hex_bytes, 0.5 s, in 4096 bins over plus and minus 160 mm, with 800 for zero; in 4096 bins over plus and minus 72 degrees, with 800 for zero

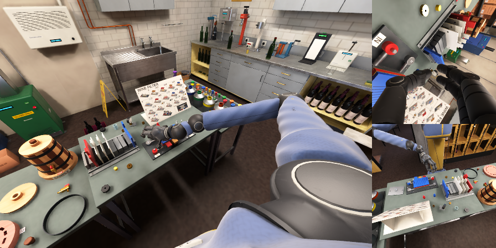R -232 603 563, -76 52 40, -60 -79 -10, 11, tips 0 -17 176, 15 16 178, -15 17 179. Base. Camera 776, 0 67 74, 100 0 0

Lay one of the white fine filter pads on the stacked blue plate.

973BE7A7695B9456AFED4800800800800800800800800800800800800
